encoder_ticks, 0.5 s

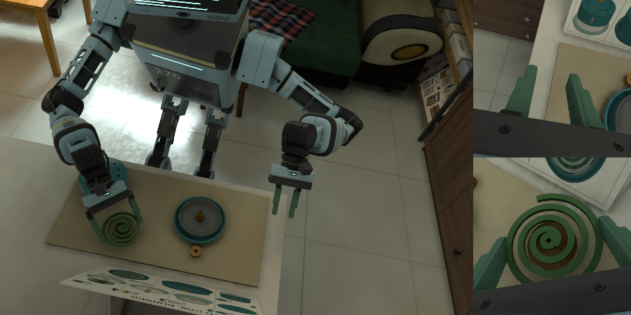R joints 89 13 -56 78 -122 58 -4, 663 42 60, 45 62 -65, 81 -58 1, 100. L joints 53 71 -4 123 -124 84 40, 521 448 174, 70 11 -70, 16 -99 0, 34. Torso joints 398. Base. Camera 1112 364 1067, -63 -7 -78, -28 95 14
3055,2194,1416,2935,657,2706,2000,100,2653,2858,1999,3448,640,3002,2504,34,398,0,0,2048

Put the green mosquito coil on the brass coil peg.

3080,2120,1386,3001,567,2765,2150,97,2653,2858,1999,3448,640,3002,2504,34,398,0,0,2048
